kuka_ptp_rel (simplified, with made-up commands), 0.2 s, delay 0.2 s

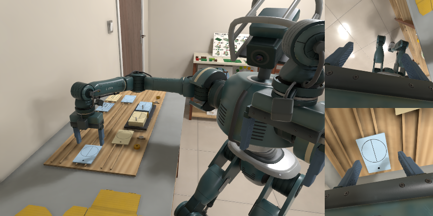R joints 85 58 -76 82 -94 99 -22, 509 -383 74, 0 1 -100, -71 71 1, 84. L joints -26 135 60 104 135 -100 51, 357 215 309, 0 0 -100, 0 -100 0, 110. Torso joints 252. Base. Camera 717 336 560, -55 -71 -43, -79 61 2

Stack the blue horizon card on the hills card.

R: PTP_REL {A1 -0.15, A2 -0.61, A3 -0.18, A4 -0.82, A5 -0.20, A6 -0.34, A7 -0.21}
L: PTP_REL {A1 -0.03, A2 -0.06, A3 -0.03, A4 -0.01, A5 -0.04, A6 0.00, A7 -0.06}
